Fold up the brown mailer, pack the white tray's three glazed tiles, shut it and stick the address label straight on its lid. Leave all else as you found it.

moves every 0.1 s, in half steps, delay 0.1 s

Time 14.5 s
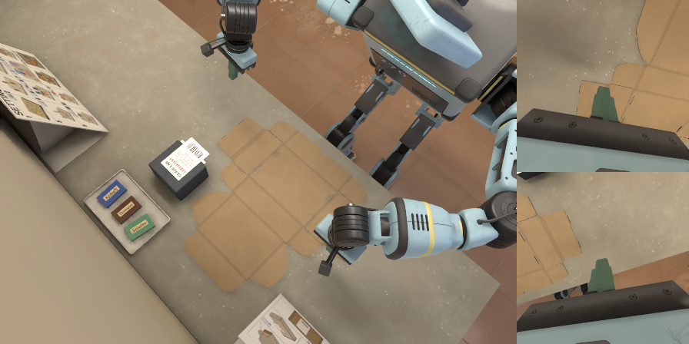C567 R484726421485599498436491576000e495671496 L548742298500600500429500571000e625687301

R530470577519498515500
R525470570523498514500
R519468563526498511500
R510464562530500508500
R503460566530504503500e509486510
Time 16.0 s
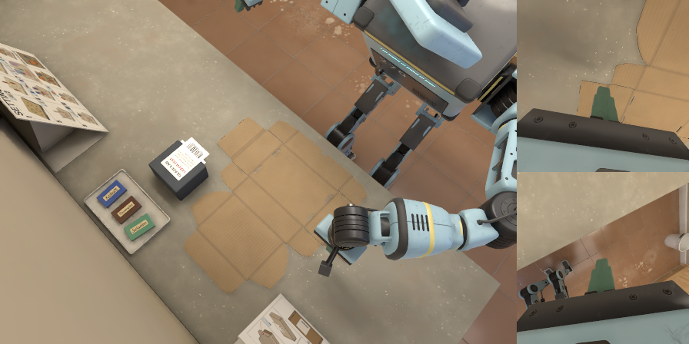C567 R487707463482596522446472579000e510675523 L548742298499600500429500571000e625687301

R490504501482498497500e522508523
R490504503482498497500
R489506499479498498500
R481514487466492498500
R475520474454486499500
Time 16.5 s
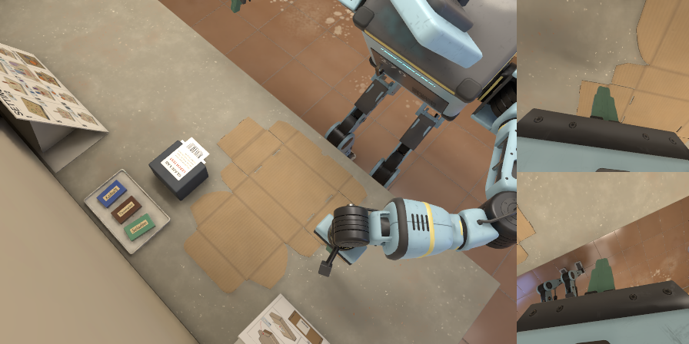C567 R484708462484599502444489582000e518675530 L548742298499600500429500571000e625687301

R474522464449484499500
R475524453451482498500
R478528442456480494500
R485532436462478491500
R490534432469478487500
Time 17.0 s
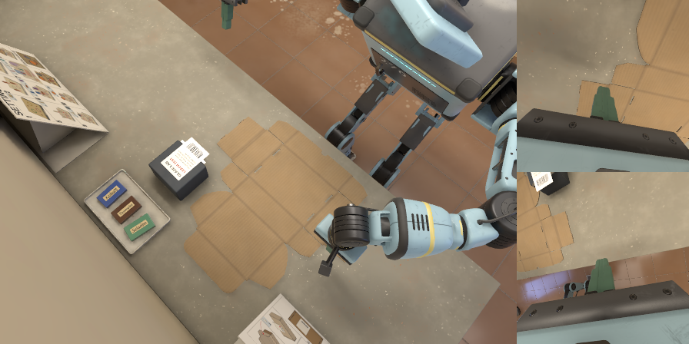C567 R478715451491591459431524568000e527676536 L548742298500600500429500571000e625687301

R495536428474478483500
R497536423483478480500
R500538418494480479500
R500538412504480478500
R501536408511482480500
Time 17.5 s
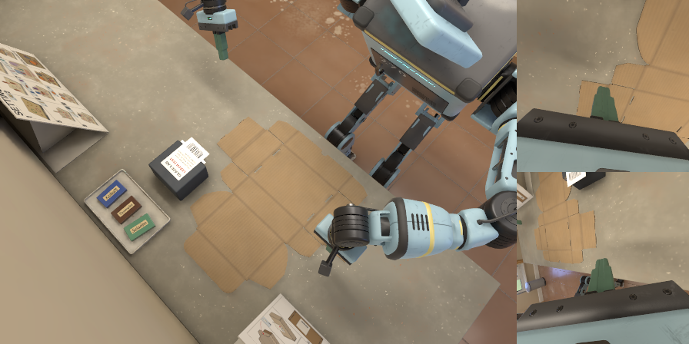C567 R476726430516582445426547549000e512687527 L548742298500600500429500571000e625687301

R500536406521486485500
R499534402526490490500e429558369
R499532400530496497500
R499530400533500505500
R499528400535504510500
